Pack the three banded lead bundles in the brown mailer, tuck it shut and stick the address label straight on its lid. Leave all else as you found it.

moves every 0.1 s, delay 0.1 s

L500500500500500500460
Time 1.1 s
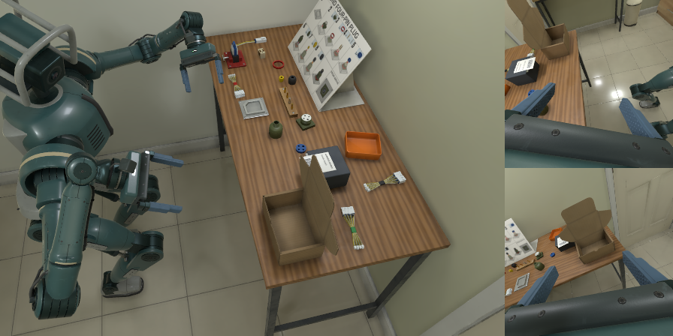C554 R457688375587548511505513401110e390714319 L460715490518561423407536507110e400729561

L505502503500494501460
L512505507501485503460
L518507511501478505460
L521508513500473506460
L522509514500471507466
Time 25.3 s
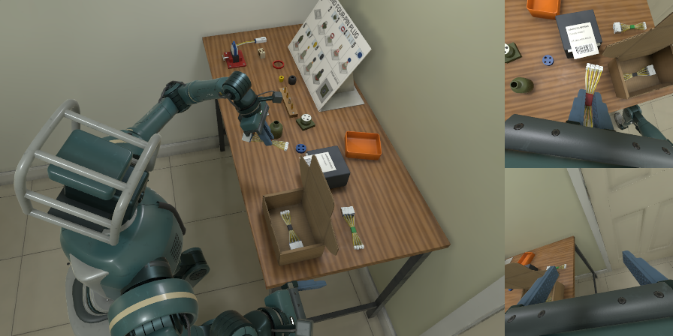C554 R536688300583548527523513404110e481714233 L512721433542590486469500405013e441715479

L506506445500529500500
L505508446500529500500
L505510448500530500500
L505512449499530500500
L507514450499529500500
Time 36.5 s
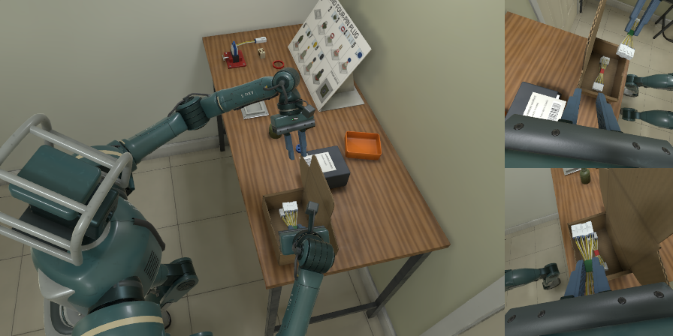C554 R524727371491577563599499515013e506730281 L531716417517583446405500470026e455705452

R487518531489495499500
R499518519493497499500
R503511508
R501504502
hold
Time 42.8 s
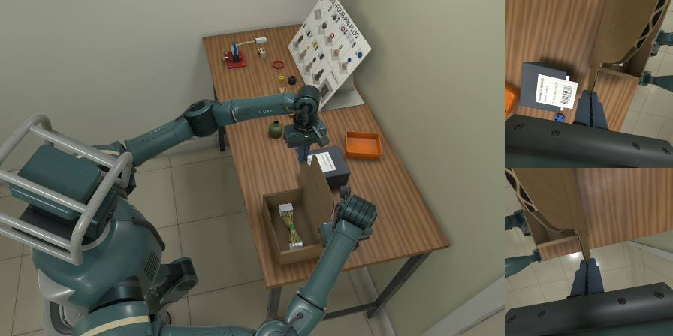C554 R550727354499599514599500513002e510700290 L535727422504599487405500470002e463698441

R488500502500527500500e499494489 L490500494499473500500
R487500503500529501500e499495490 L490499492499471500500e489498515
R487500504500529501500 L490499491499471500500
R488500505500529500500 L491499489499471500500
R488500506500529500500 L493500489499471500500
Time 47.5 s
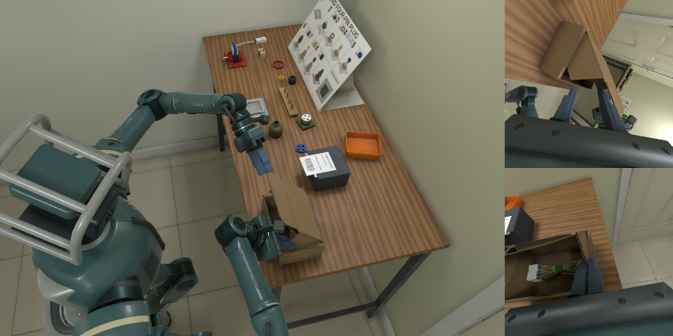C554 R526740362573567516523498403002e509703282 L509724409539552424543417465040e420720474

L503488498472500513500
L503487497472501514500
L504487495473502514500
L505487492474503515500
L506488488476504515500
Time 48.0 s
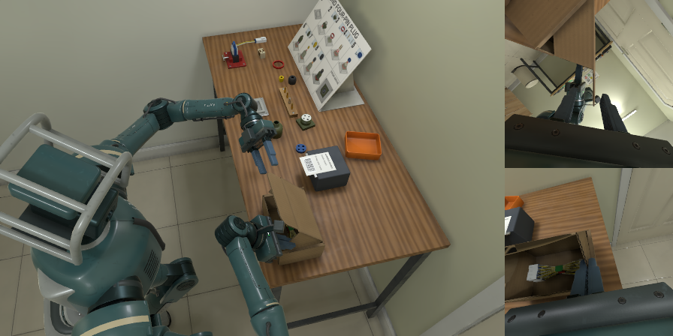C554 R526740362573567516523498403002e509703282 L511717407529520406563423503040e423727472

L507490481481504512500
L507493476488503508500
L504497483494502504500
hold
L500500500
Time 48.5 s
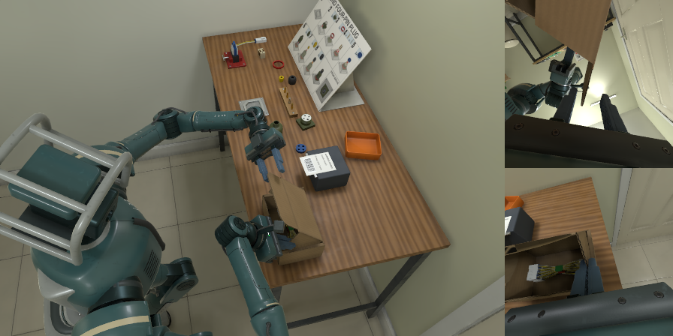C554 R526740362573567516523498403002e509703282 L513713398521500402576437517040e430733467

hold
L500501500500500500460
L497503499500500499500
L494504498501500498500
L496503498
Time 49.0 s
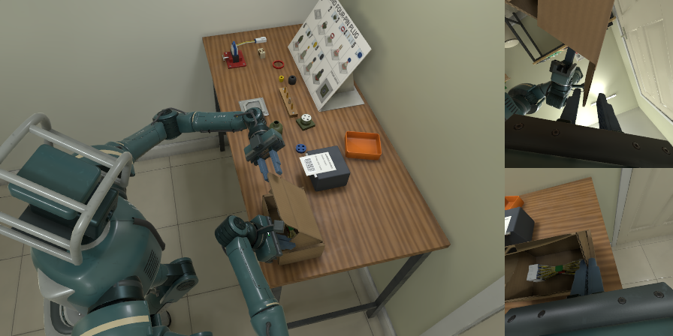C554 R526740362573567516523498403002e509703282 L512714398521500402575436517024e430733467

L498501499500500499500
hold
hold
hold
R500500500500500500540
R498498499500500500540
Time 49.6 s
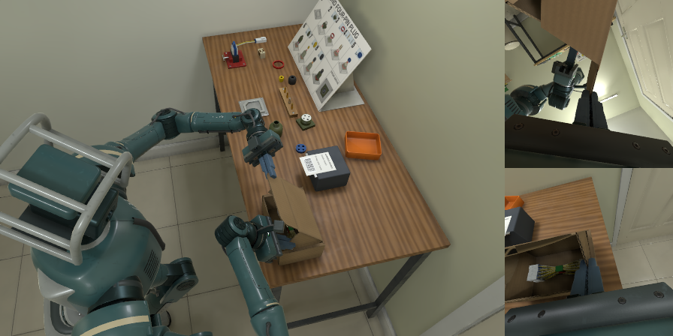C554 R526740362573567516523498403002e509703282 L511714398521500402574435516002e429734467

R490490497501500501540
R483481492502498501540
R489479480506490504540
R500481469510483508540
R509483464512479510540
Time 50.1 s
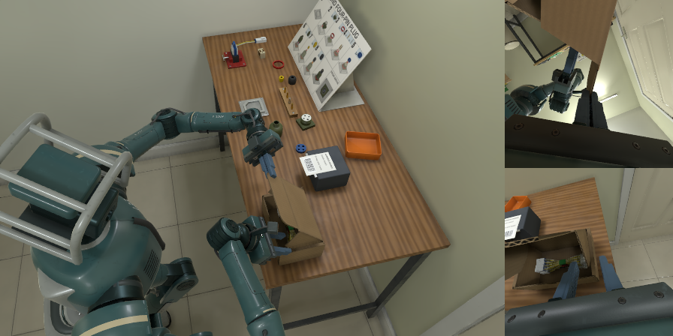C554 R522733356567569528533506406045e504702264 L512714398521500402574435516002e429733467

R516485468513479511540
R530487480514482511540 L500501500500500499500
R542491493514486511537 L500501500500500498500
R548498509514488512500e503507503 L500502500500500497500e501501500
R546504523514488512500 L499502500500500497500e499502500
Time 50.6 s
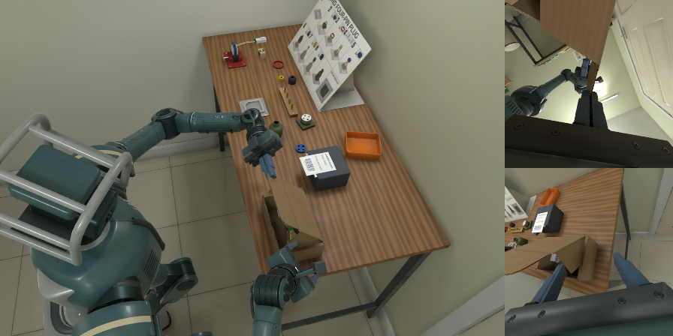C554 R537726345538567564557538427090e492707242 L511714398521500402573434516002e428734467

R535511538513485514500 L499502500500500497500
R521518548511482515500 L499503500501500496500
R506523552509480515500 L498504500501500495500
R494526549507481515500 L498504500501500494500
R485524535504486511500 L499504500501500494500
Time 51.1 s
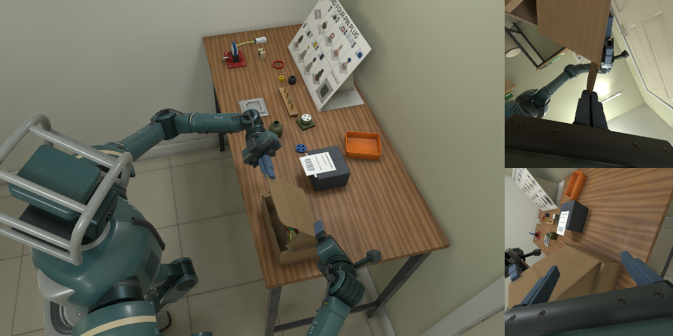C554 R550732364501557582561565454104e504716262 L511715397522500402568429515002e428734467

R482519518502491507500 L498505500502500492500
R486512506 L495509499504500484500
R493506501 L493513499505500475500
L494515499506500471500
L495515498507500471500
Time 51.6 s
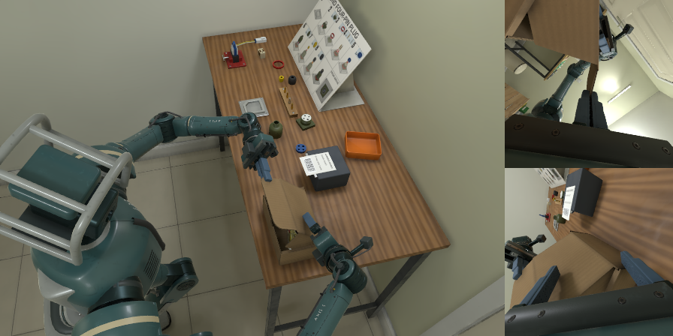C554 R544741374482553583559574466104e506722271 L508720397521500402543410509002e425740466

L497516499507499471500
L498516499507499471500
L500516499507499471500
L501516500507499471500
L502515500507499471500
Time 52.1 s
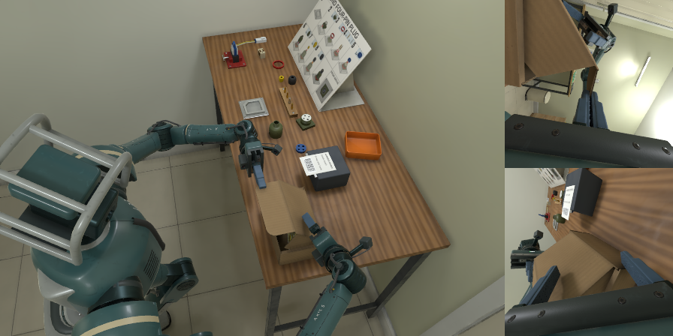C554 R544741374482553583559573466104e506722271 L506728397521500402489401498002e422748463

L504515500506499472500
L505514501506499472500
L506514501507499471500
L507513501507499471500
L508512501506499472500
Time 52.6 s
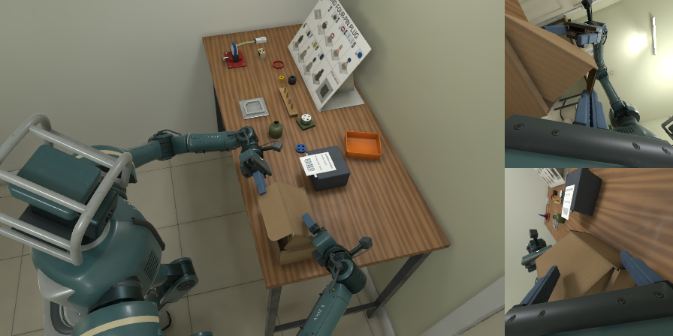C554 R544741374482553583559573466104e506722271 L507734397521500402444418488002e423753459

L508510501506499474500
L507509501505499480500
L499508499501500496500
L490507497497500512500
L486506496495499522500
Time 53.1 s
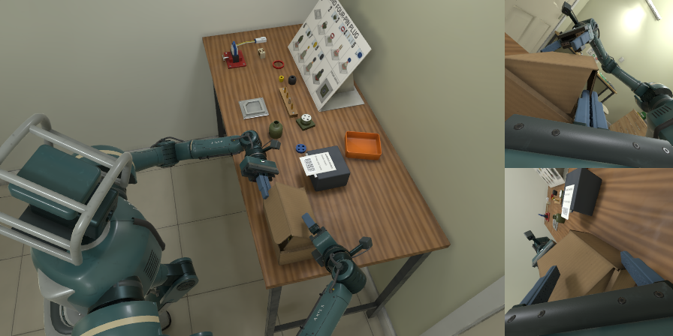C554 R544741374482553583558573466104e506722271 L508739397521500402420443483002e423757456

L486503496494499525500
L488500497493499526500
L492495498493500527500
L499485500494500527500
L506476502494499526500
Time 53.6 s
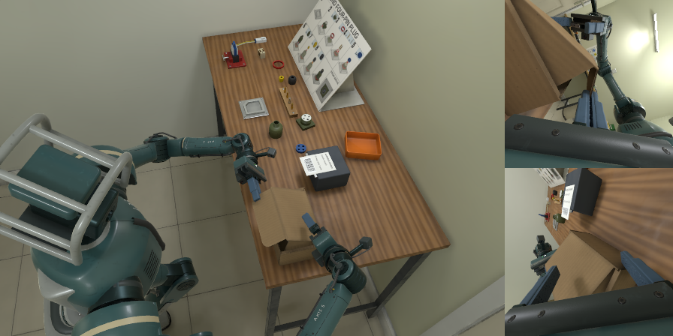C554 R544741374482553583558573466104e506722271 L502739396521500402455411490002e418753461

L509474502494499523500
L509479502495499518500
L506488501497499511500
hold
hold
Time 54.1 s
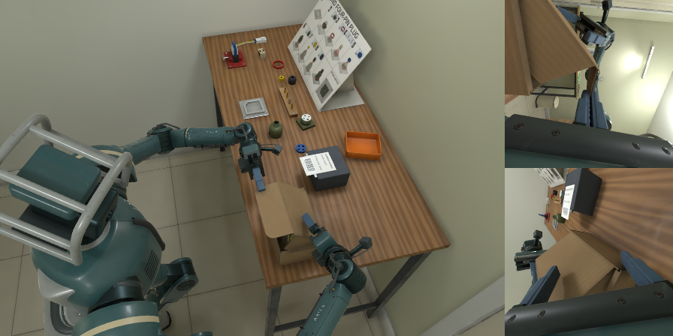C554 R544741374482553583558574466104e506722271 L505728396520500402486401497002e423747463

hold
L500500500500499500518
hold
L500500500
hold
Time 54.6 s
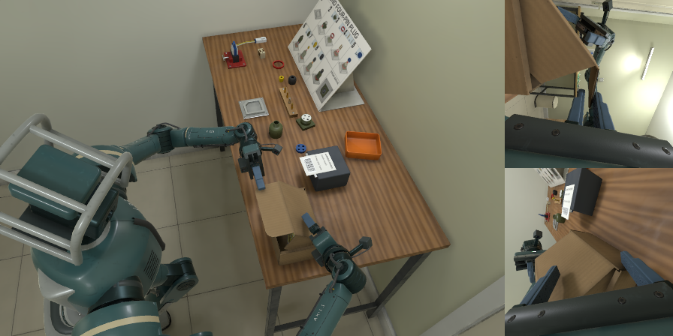C554 R544741374482553583558574466104e506722271 L505729396521500402487401497019e422747463

hold
hold
L498500509
L494500525
L492494529504497497500
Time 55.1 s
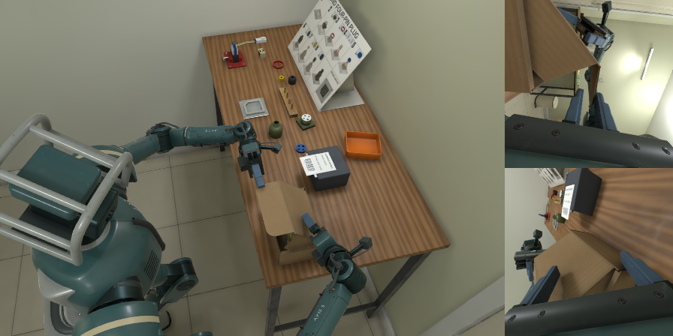C554 R544741374482553583558574466104e506722271 L504728401521500402487401497020e420747464

L493485518512493491500
L495477504519491487500
L496473496523490486500
L498473489525491486500
L500476482525492486500
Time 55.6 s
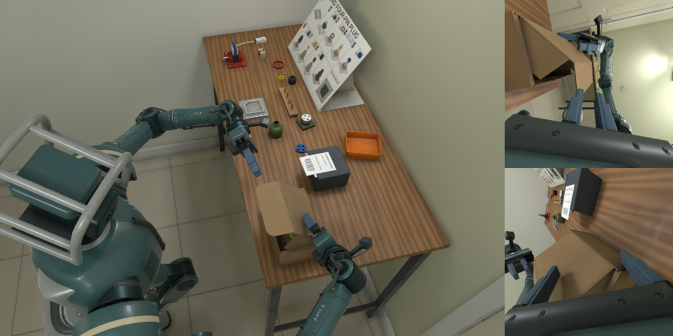C554 R544741374482553583558574466104e506722271 L502717404539527412468414460020e415733472

L504481473525493486500
L507486463526495486500
L510491459526497485500
R500500500 L512497460524497483500
L511503466523497481500
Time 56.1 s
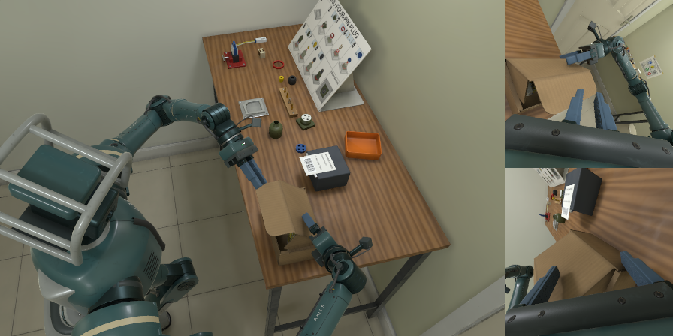C554 R544741374482553583558574466104e506722271 L506711384558549435454454424020e431720470

L509506474523497480500
L507508483521497481500
L505508490517497484500
L503505495512497489500
L501502499
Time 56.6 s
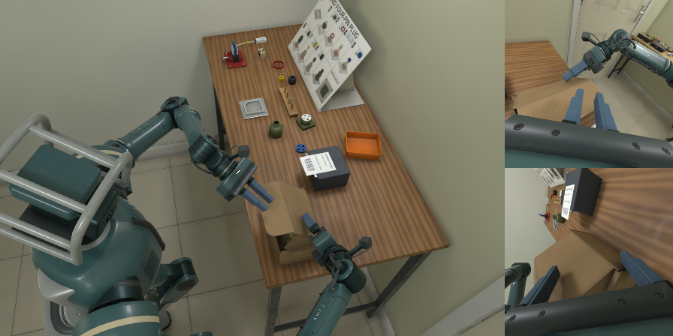C554 R544741374482553583558574466104e506722271 L509714375576547456450499413020e441717464

L500501500501500499500
hold
hold
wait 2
L501501501
hold
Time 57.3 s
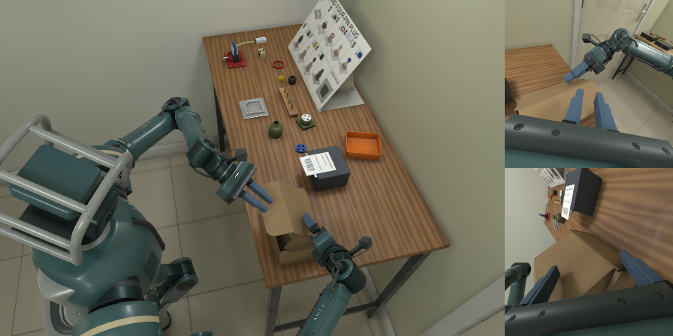C554 R544741374482553583558574466104e506722271 L509715375577547456450500413020e441717464

hold
hold
R500501500500500499500 L499510500500501500480
R499502500500500498500 L498521501
L500525502500501500500
R500501500500501501500 L503524502
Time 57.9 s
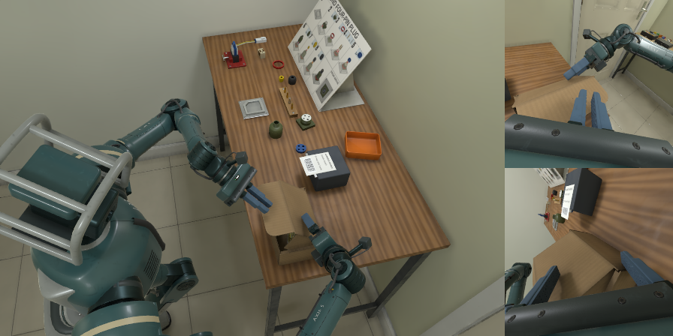C554 R543742374483553583559573466104e506722271 L509721376576547455450500414001e438722465

R500501500500502502500 L506523502
R499500500500502502500 L508521502
L511519503
R499501500 L513517503
R499501500500499500500 L514515502
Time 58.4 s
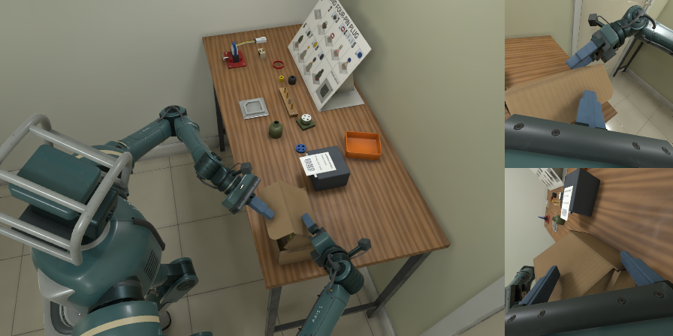C554 R544742374484553583557574464104e506722270 L513732377576547455449500414000e436729465

R498501500500498499500 L514513502
R497502500500497497500 L511513502
R496504501501496495500 L507514501
R495506501502495493500 L503515501e498504500
R494508501502494492500 L499515500
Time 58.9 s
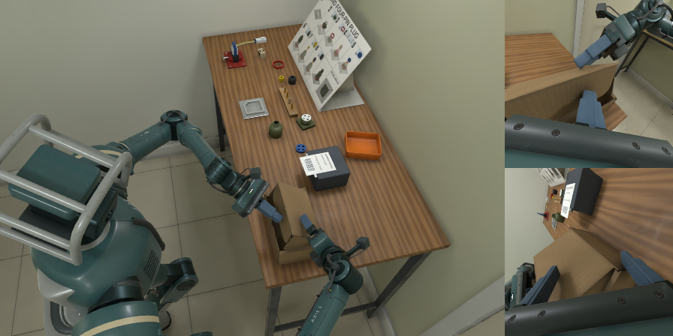C554 R543742374484553583564570468104e505724270 L518739378576546455449500414000e436732464

R494509501502494492500 L495512499
R494510501502494493500 L492509498
R495510501501495494500 L489504498501500501500
R495511501500496494500 L487499497501500501500
R495513500500496494500 L486495497502500502500
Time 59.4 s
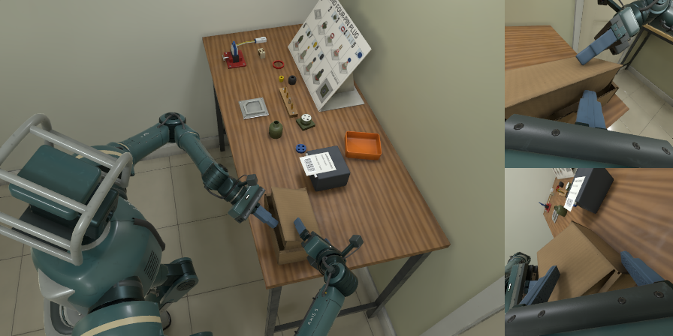C554 R541745375484552584575561477104e504726269 L513744377575548455449500414000e433734465

R496514500500496495500 L486494497502500504500
R498513500500497495500 L488493498503500506500
R498514500500497495500 L491492498504500507500
R499514500 L495492499504500507500
R500513500 L497494500503500506500
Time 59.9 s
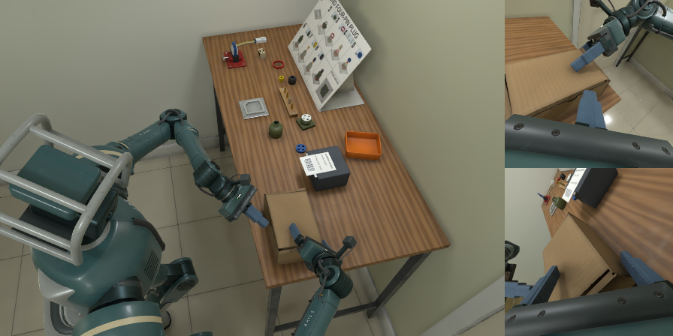C554 R539752375483552584581555482104e503730269 L507740376570558458449500414000e437728464

L499496501
L500499500501500501500
hold
hold
R505493493498500498460 L498488505501501500540
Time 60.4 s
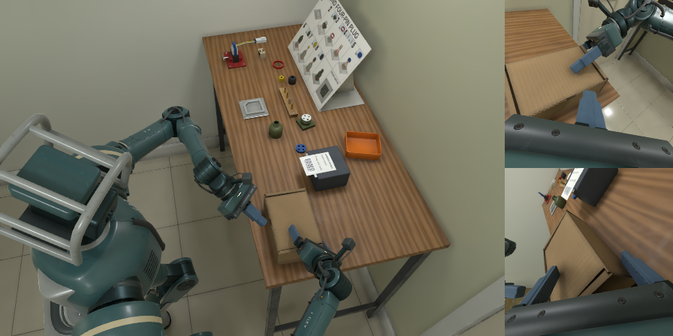C554 R539753375483551584581556483105e503730269 L506739376568562460449500414000e439727464

R509479486498500497460 L497476512504503500540e496478508
R509469482499499495460 L499468523510507499540
R504471482498498492460 L503466534515511498537
R495479484497497485460 L507467542518515497500
R487486487496497480460 L509473545519516495500
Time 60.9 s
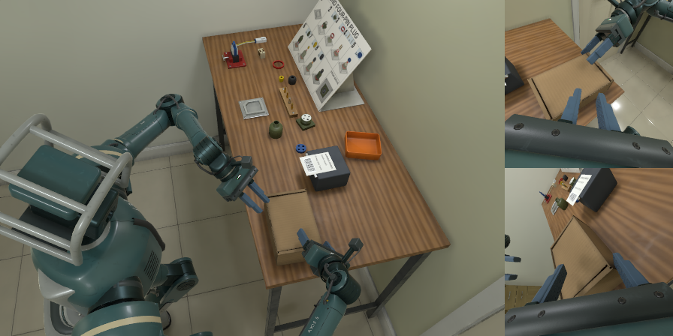C554 R541741367486555582586547482070e503723262 L507725388564567463439516423036e433713469

R486489491497498481460 L512487547519516491500
R490491494498499485460 L515503548518516487500
R495494497498500492460 L518518547517515484500
R498498500499500497461 L519527545517513482500
L519530541519509481500
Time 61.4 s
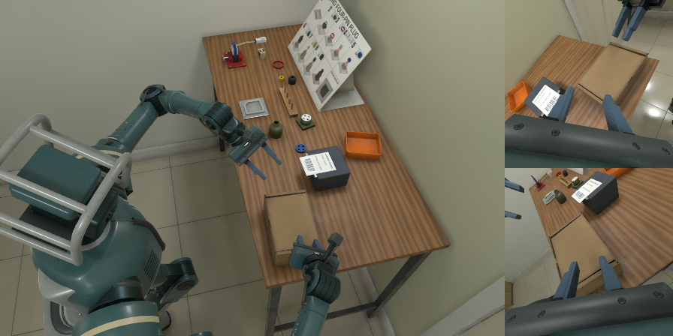C554 R536736363500562579596522482025e500719256 L515724414569564465428552454050e419716475

L518528537521503482500
L516519529523496487500
L513510521524489491500
L511504512522484496500
L511502509519482499500
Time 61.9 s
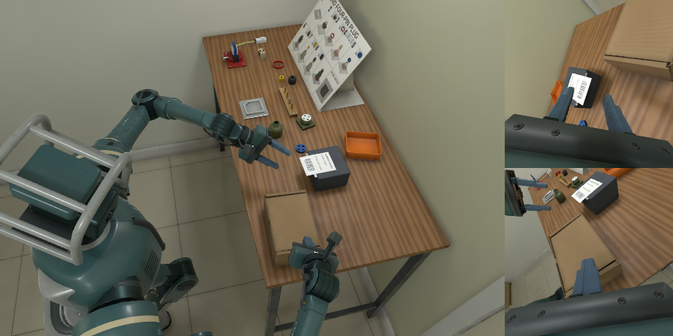C554 R536737364500562579596522483000e500719256 L524735430584554494446582480050e418720475

L514505507515485500500
L516511507510490501500
L511509504505495501500
hold
hold
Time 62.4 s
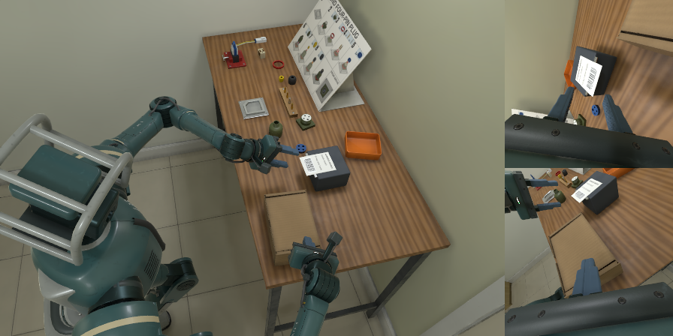C554 R536737364500562579596522483000e500719256 L530739433582553521449585487050e429723470

hold
L510511500
L520520500500502500500
L523520500
L521513501500501500500
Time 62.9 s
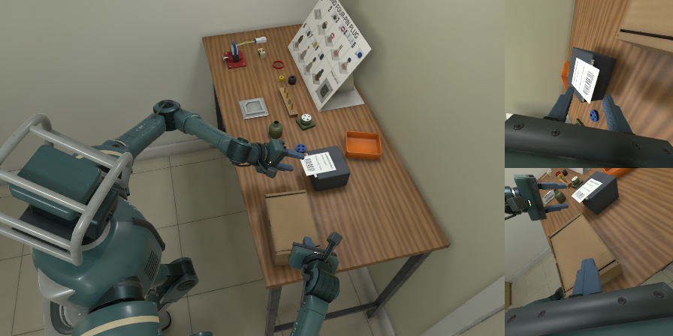C554 R536737364500562579596522483000e500719256 L536744433583553519448585488050e431725469

L520507503500501500500
L518503504
L511500503
hold
hold
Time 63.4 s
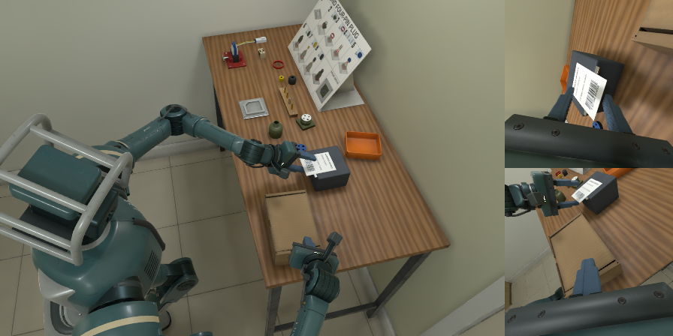C554 R536737364500562579596522483000e500719256 L544747434583553519448585489050e437726465

hold
L500500500500500500460
L500500500500500500460
L500500500500500500460
L500500500500500500462
hold
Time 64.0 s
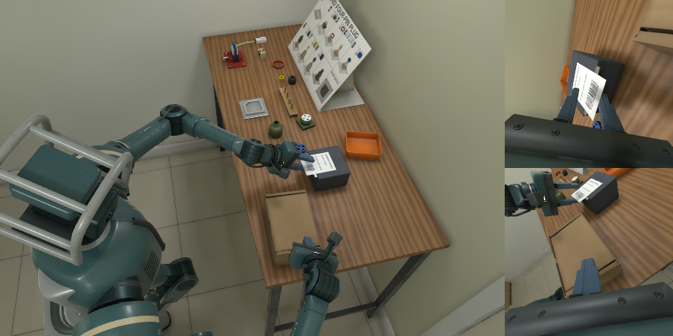C554 R536737364500562579596522483000e500719256 L544747434583553519448585489029e436726465

hold
hold
hold
hold
hold
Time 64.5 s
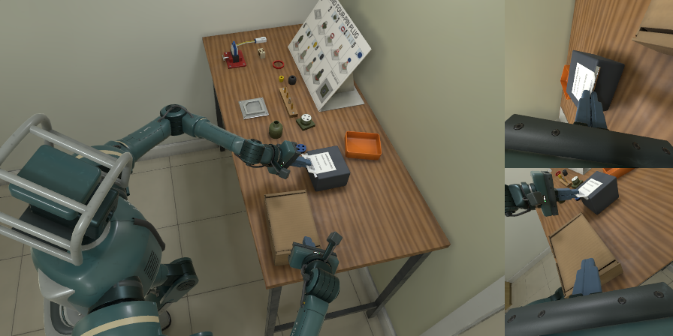C554 R536737364500562579596522483000e500719256 L544747434583553519448585488000e436726465

R495497499499502496500 L500479500e502487502
R490493498498503492500 L500459499
R488491498497504491500 L497453495
R490492500497504491500 L496461488
R494493503498503492500 L493480471501500499500
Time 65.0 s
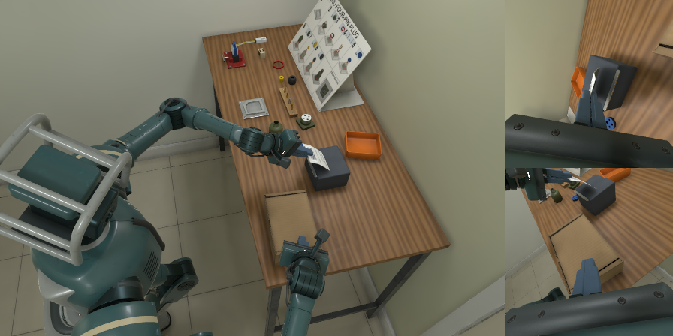C554 R532734363511564576597511477000e499716253 L544731433583553519448585489000e438719466

R496494504498503493500 L488497453502499498500
R497495503499502495500 L483500446503497498500
R498497502499501497500 L479494446503495499500
R499498501 L477487446
L476484447500499501500e527481474
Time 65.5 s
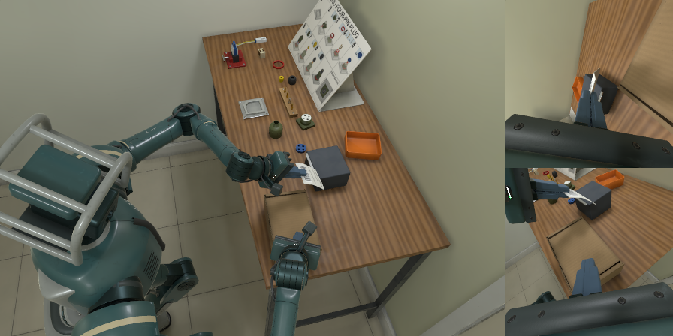C554 R530731364521564574596500473000e500713253 L533725404583550525451587490000e452716454

L474484449498504502500e520475480
Re500502500 L473488452497508502500e513477486
L480504466497508502500e506487492
L489516480498505501500e502497498
L496514491e501504501
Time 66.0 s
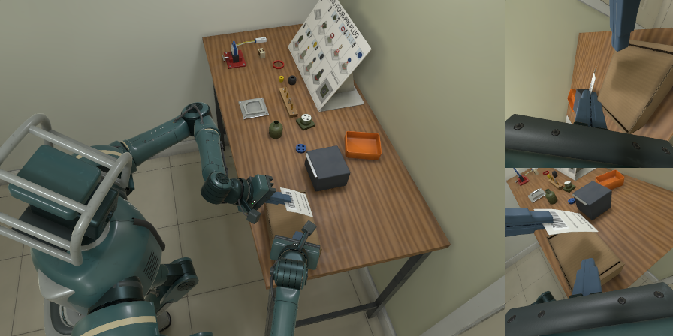C554 R530731364520564574596500473000e500714254 L522723384584553515448585492000e459707448

L499505497499501500500
hold
hold
L501511501500501500500
L502521501500502500500
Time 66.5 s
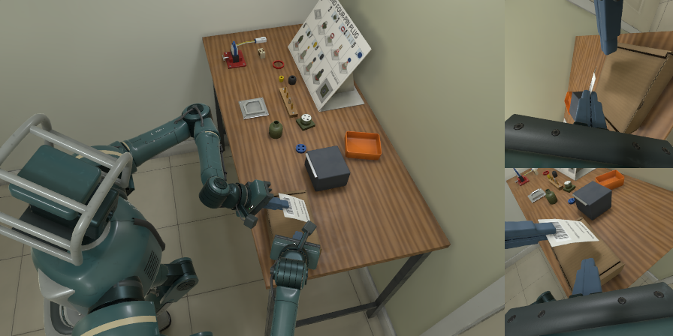C554 R530731364520564574596500473000e500714254 L521727383584553513448585492000e459710448

L502526501500502500500
L500525501
L498523501500501500500
R501501502 L496519500
R504505513500501500500e506499511 L495515499
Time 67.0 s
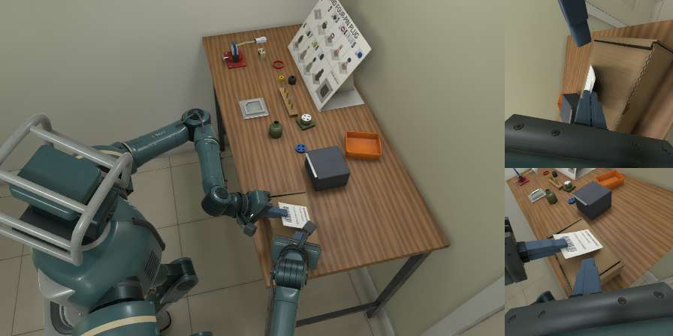C554 R530731365520564574596500473000e500714254 L521740383584553511448585493000e457717450

R507510525e511500521 L496514499
R509512532500502500500 L497513500
R510514534 L497511500
R510513532500502500500 L498506500
R508513528
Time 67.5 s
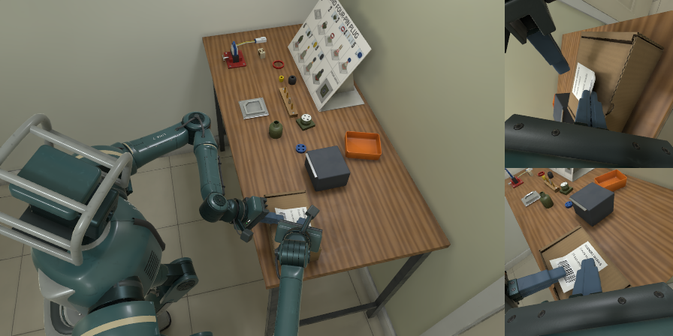C554 R535738381522565573596500471000e506715269 L519746383584553511448585493000e456720450

R505514519
R503514510
R502513504
R500511501
R499506499
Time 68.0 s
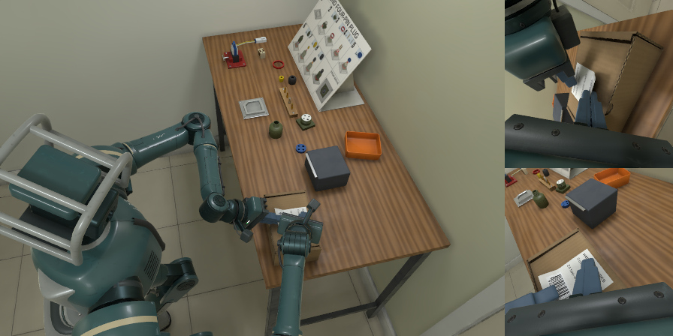C554 R537744387523565573595500470000e507718274 L519746383584553511448585493000e456720450

R500504499500501500500 L501499500500500500500
hold
hold
L500499500500500499510
L500499500500500499509
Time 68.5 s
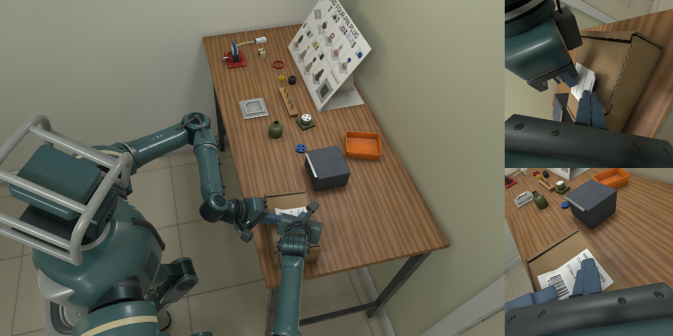C554 R537744387524564573595500469000e507719274 L519746383584553511447585493001e456720450

hold
hold
L499500500
L495498500
L490494499
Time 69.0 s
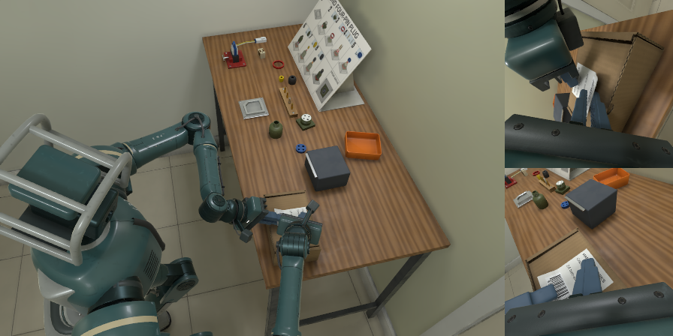C554 R537744387524564573595500469000e507719274 L518745383584553511448585493008e456720450

L488492499
L487491500
L486490501
R499502499 L484488503
R495496498 L480484506e495480509
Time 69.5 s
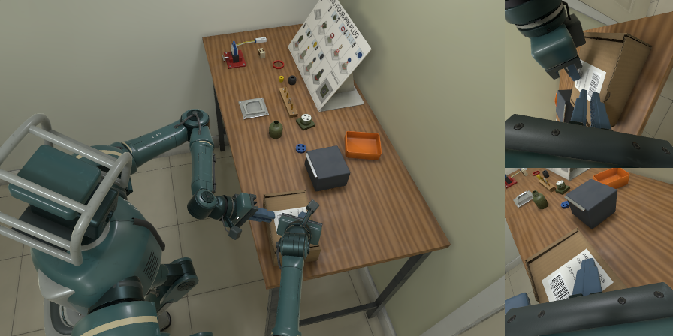C554 R537744387524564573595500469000e507719274 L511740383584553511448585493008e455718451

R489489498 L475480509e493472510
R483491498e500494496 L475480509e491480510
R480501497e499496497 L480484507e492483508
R487509498e498503495 L489491504e495486504
R495514499
